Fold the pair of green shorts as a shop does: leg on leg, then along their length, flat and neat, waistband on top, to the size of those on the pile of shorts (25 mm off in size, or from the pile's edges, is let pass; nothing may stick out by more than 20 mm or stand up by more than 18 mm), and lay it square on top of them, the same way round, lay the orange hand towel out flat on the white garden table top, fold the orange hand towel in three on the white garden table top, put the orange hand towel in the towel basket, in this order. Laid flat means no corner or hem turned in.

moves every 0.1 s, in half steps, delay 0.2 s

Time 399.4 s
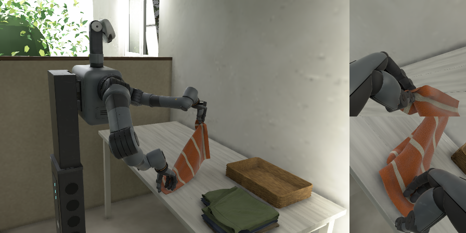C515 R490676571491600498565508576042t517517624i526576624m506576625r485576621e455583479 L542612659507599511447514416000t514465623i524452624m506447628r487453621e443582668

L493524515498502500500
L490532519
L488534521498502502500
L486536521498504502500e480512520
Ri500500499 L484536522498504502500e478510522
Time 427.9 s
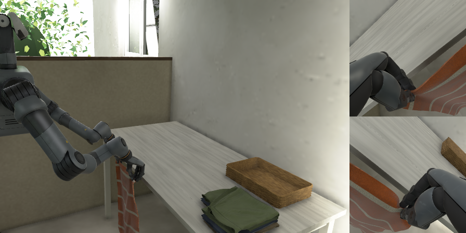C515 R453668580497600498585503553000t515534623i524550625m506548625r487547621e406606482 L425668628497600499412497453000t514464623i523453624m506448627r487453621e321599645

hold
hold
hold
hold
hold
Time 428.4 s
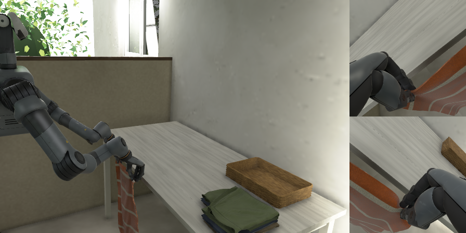C515 R452668580497600498585504553000t515534623i524550625m506548625r487547621e407606482 L425668628497600499412497453000t514464623i523453624m506448627r487453621e321599645

B502500500
B508500500
B517500500
L502504504498500502500 B527500500
R506506503 B535500500
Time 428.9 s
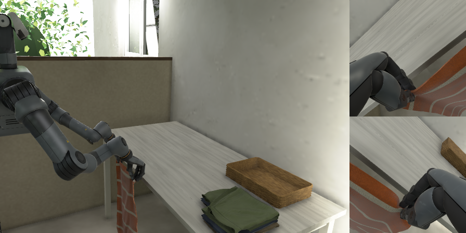C515 R454667581497600498585503553000t515534623i524550625m506548625r487547621e408606482 L427667629497600499412497453000t514464623i523453624m506448627r487453621e322599646

L506506503 B542500500
B549500500
B555500500
B560500500
B563500500
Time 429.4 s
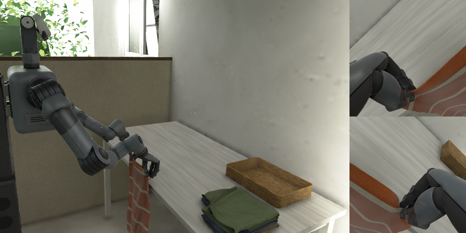C515 R473667592497600498585504553000t515534623i524550625m506548625r487547621e425606493 L446667641497600498412496453000t514464623i523453624m506448627r487453621e339599656

B565500500
B568500500
B567500500
B566500500
B563500500
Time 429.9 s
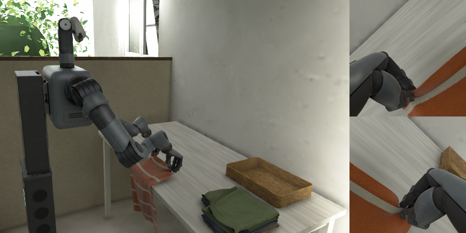C515 R505668611497600498585504553000t515534623i524550625m506548625r487547621e456606511 L477668659497600498412496453000t514464623i523453624m506448627r487453621e370599674

B561500500
B556500500
B549500500
B543500500
B536500500
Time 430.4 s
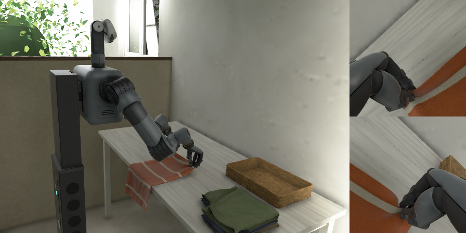C515 R534668628497600497585504553000t515534623i524550625m506548625r487547621e485606528 L506668676496600498412496453000t514464623i523453624m506448627r487453621e399599692

B528500500
B519500500
B509500500
hold
hold
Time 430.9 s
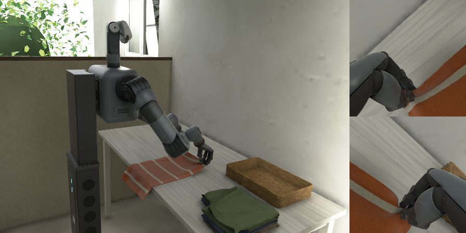C515 R548668636497600497585504553000t515534623i524550625m506548625r487547621e501606537 L520668684496600498412496453000t514464623i523453624m506448627r487453621e415599701

hold
hold
hold
hold
hold
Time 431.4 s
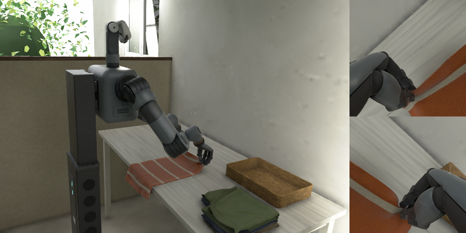C515 R547668636497600498585504553000t515534623i524550625m506548625r487547621e501606538 L520668684497600498412496453000t514464623i523453624m506448627r487453621e415599701

hold
hold
hold
hold
hold
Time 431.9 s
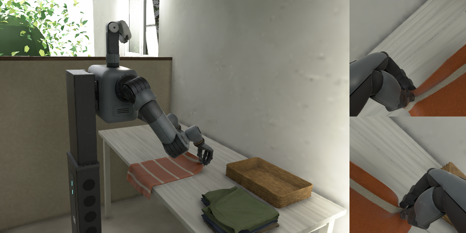C515 R547668636497600498585504553000t515534623i524550625m506548625r487547621e501606538 L520668684497600498412496453000t514464623i523453624m506448627r487453621e415599701

hold
hold
hold
hold
hold
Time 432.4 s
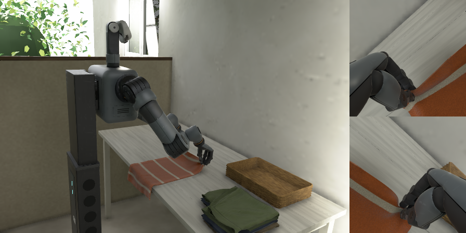C515 R547668636497600498585504553000t515534623i524550625m506548625r487547621e501606538 L520668684497600498412496453000t514464623i523453624m506448627r487453621e415599701

hold
hold
hold
hold
hold
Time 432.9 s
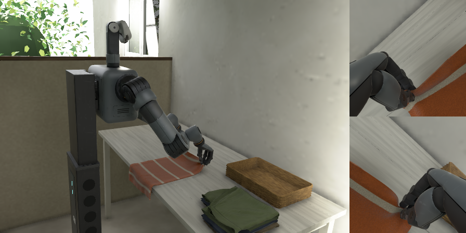C515 R547668636497600498585504553000t515534623i524550625m506548625r487547621e501606538 L520668684496600498412496453000t514464623i523453624m506448627r487453621e415599701

hold
hold
hold
hold
hold
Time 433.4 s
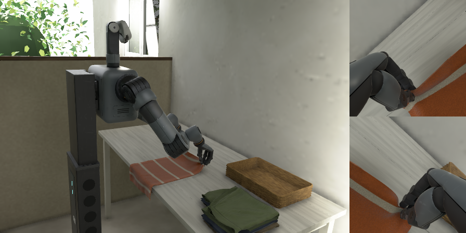C515 R547668636497600498585504553000t515534623i524550625m506548625r487547621e501606538 L520668684496600498412496453000t514464623i523453624m506448627r487453621e415599701

hold
hold
hold
hold
hold
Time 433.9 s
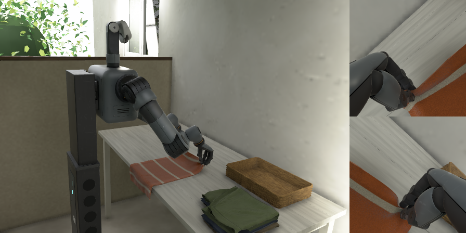C515 R547668636497600498585504553000t515534623i524550625m506548625r487547621e501606538 L520668684496600498412496453000t514464623i523453624m506448627r487453621e415599701

hold
hold
hold
hold
hold
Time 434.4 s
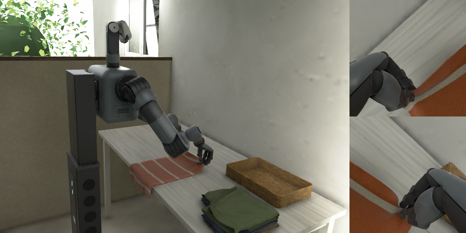C515 R547668636497600498585504553000t515534623i524550625m506548625r487547621e501606538 L520668684496600498412496453000t514464623i523453624m506448627r487453621e415599701

hold
hold
hold
hold
hold
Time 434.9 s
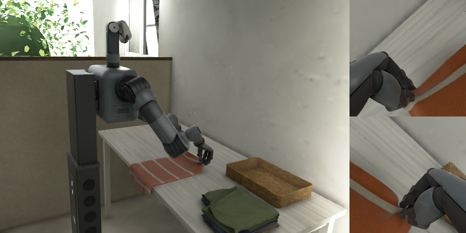C515 R547668636497600498585504553000t515534623i524550625m506548625r487547621e501606538 L520668684496600498412496453000t514464623i523453624m506448627r487453621e415599701

hold
hold
B503500500
B513500500
B527500500
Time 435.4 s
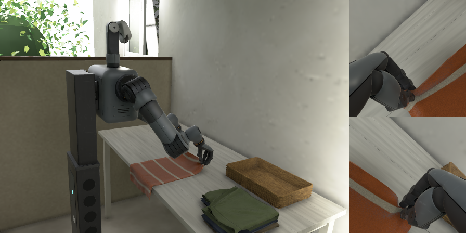C515 R547668636497600498585504553000t515534623i524550625m506548625r487547621e501606538 L520668684497600498412496453000t514464623i523453624m506448627r487453621e415599701

B536500500
B533500500
B520500500
hold
hold
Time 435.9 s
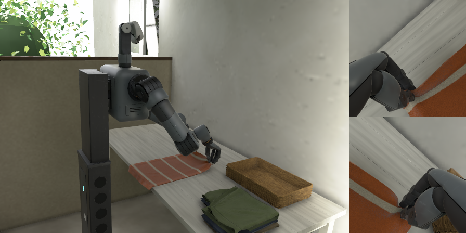C515 R561669644496600497585505553000t515534623i524550625m506548625r487547621e513606544 L534669692496600498412495453000t514464623i523453624m506448627r487453621e427599708

hold
hold
hold
hold
hold
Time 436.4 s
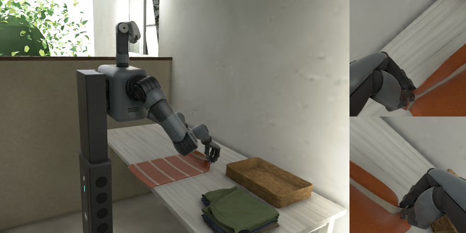C515 R558667642498600498585503553000t515534623i524550625m506548625r487547621e514606545 L531667691497600499412497453000t514464623i523453624m506448627r487453621e428599709

hold
hold
hold
hold
hold
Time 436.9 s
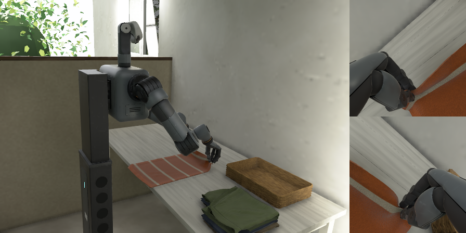C515 R559667643497600498585503553000t515534623i524550625m506548625r487547621e514606545 L532667691497600498412496453000t514464623i523453624m506448627r487453621e428599709

hold
hold
hold
hold
R502502502 L502502502
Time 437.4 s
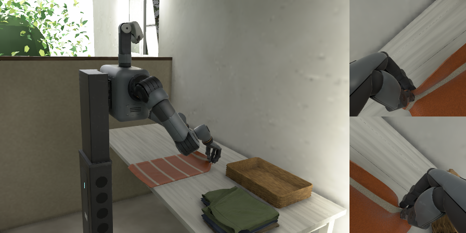C515 R560668643497600498585504553000t515534623i524550625m506548625r487547621e514606545 L533668691497600498412496453000t514464623i523453624m506448627r487453621e428599709

R511502505 L511502507
R517502510498500502500 L519502510498500502500
R521504512498500504500 L523504512498500504500
R525506512498500504500 L528504515498500504500
R525506514498500504500 L530506517
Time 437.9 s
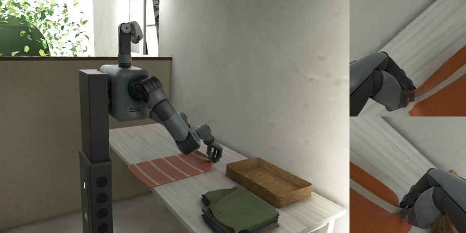C515 R562668645496600497585505553000t515534623i524550625m506548625r487547621e515606547 L535668693495600497412495453000t514464623i523453624m506448627r487453621e430598708

R526506516498500504500 L530506515498500502500
R525508514498500502500 L528508515498500504500
R525508514498500502500 L528508515498500504500
R525510514496500504500 L528510515498500504500
R525512514497500506500 L530510515496500504500
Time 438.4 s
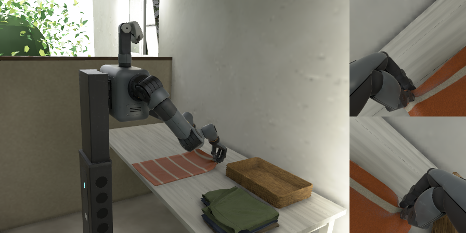C515 R569669649492600495585509552000t515534623i524550625m506548625r487547621e518604554 L543669697492600496412491453000t514463623i523453624m506448627r487453621e438597706

R523512514497500506500 L528512515497500506500
R521514512496500504500 L523514514497500506500
R519514510496500504500 L521516512498500504500
R517512508496500504500 L517514510498500504500
R509508505 L511508505
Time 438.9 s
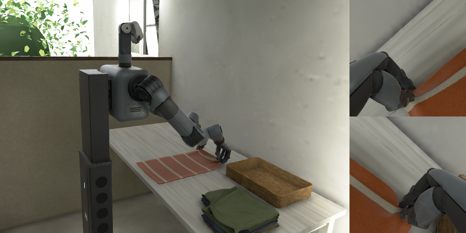C515 R575672652487599492584515552000t515534623i524550625m506548625r487547621e521602563 L550672702486599493413485454000t514463623i523453624m506448627r487453621e448595703

hold
hold
hold
hold
hold
